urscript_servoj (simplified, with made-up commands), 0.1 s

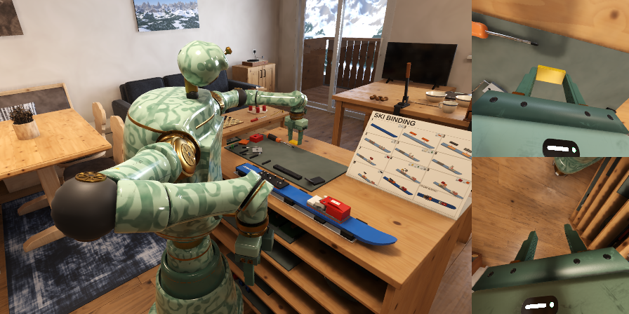R joints 32 108 -32 143 119 -86 79, 282 -372 128, 0 0 -100, 17 98 0, 54. L joints 62 77 -55 90 117 -108 -90, 447 511 77, -1 -1 -100, 70 -72 0, 52. Torso joints 299. Base. Camera 317 -851 653, -12 89 -44, 99 11 -4
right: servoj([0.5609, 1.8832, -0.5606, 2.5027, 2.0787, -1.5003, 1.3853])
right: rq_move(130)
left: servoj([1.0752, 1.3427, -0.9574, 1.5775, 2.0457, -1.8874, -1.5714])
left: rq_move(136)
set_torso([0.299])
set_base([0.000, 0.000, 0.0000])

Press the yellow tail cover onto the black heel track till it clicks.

right: servoj([0.5590, 1.8834, -0.5527, 2.5109, 2.0803, -1.5047, 1.3968])
left: servoj([1.0704, 1.3483, -0.9563, 1.5757, 2.0456, -1.8775, -1.5825])
left: rq_move(159)
set_base([-0.005, 0.007, 0.0499])
